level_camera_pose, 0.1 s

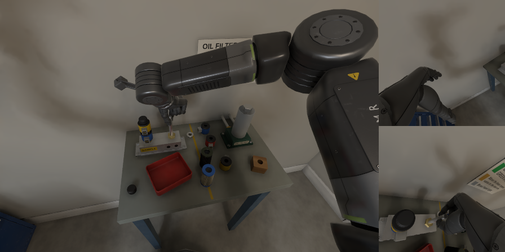R -58 367 400, -1 100 0, 32 1 95, 1, tips 13 35 124, 16 57 125, 6 44 66, -10 40 58, -21 40 52. L -448 119 242, 0 100 0, 21 0 -98, 96, tips 15 12 123, 21 -106 124, 4 -106 125, -13 -107 122, -28 -104 102. Base. Head -12 38. Camera 1306, 2 70 71, 100 -3 0
R486592350499600500532501595001t500500500i500500500m500500500r500500500l500500500 L388530311500600500521500402096t500500500i500500500m500500500r500500500l500500500 B500500500 E500500

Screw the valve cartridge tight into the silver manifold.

R486591350500600500574500567000t503516494i503484494m500500498l500501499
